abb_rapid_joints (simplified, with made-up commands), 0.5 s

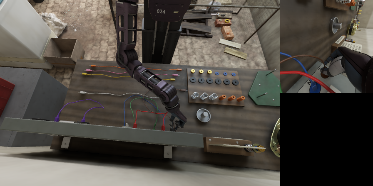R joints 36 7 -55 80 19 -51 -56, 562 83 65, 74 -17 -65, -1 97 -26, 4, tips 12 28 104, 13 51 106, 5 37 61, -9 34 54, -18 33 50. Torso joints 788. Base. Camera 651 -64 739, -36 -6 -93, -9 100 -3
MoveAbsJ [36.3,6.8,-55.3,80.0,18.8,-50.8,-56.4], v10, fine, tool0;
g_MoveTo 3.7;
Set_thumb [12.5,27.6,104.5];
Set_index [12.9,51.2,105.9];
Set_middle [4.9,36.6,61.3];
Set_ring [-8.5,34.3,53.9];
Set_little [-17.7,32.5,49.6];
Set_torso [788.2];
Set_base [0.0,0.0,0.0];

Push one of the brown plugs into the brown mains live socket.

MoveAbsJ [36.9,6.6,-55.2,79.4,19.3,-50.7,-56.7], v10, fine, tool0;
g_MoveTo 0.0;
Set_thumb [12.6,33.4,104.4];
Set_index [14.2,42.3,104.6];
Set_middle [4.9,36.7,62.4];
Set_ring [-8.6,34.2,55.5];
Set_little [-17.6,32.7,50.3];
